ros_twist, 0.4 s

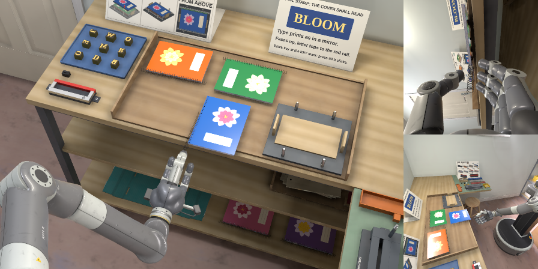R 737 -9 19, 100 4 0, -1 16 -99, 28, tips 0 -27 176, 30 24 178, 0 24 178, -30 24 178. Base. Camera -32 -344 1303, 56 19 -81, 32 -95 -1

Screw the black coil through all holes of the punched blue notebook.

twist: {linear: {x: -0.002, y: 0.000, z: -0.001}, angular: {x: -0.79, y: -0.02, z: 0.00}}
gripper: {position: 0.028}
thumb: {thumb_x: 0.000, thumb_y: 0.000, thumb_z: 0.000}
index: {index_x: 0.000, index_y: 0.000, index_z: 0.000}
middle: {middle_x: 0.000, middle_y: 0.000, middle_z: 0.000}
ring: {ring_x: 0.000, ring_y: 0.000, ring_z: 0.000}
cmd_vel: {linear: {x: 0.000, y: 0.000}, angular: {z: 0.000}}
